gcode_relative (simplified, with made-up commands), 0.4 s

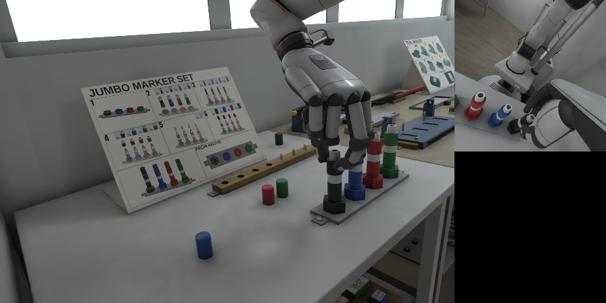R 460 175 964, 0 2 -100, -100 -2 0, 29, tips 21 42 177, 34 91 178, 9 92 178, -14 56 91, -31 56 83. Base. Camera 60 553 1167, 87 -37 -32, -42 -90 -10

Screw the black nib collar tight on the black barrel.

G91 G1 X-0.5 Y2.3 Z0.7 A0.1 B-0.4 C43.2 S28.4
M100 (ring) -0.4 1.7 3.1
M100 (little) 0.8 -0.2 1.9
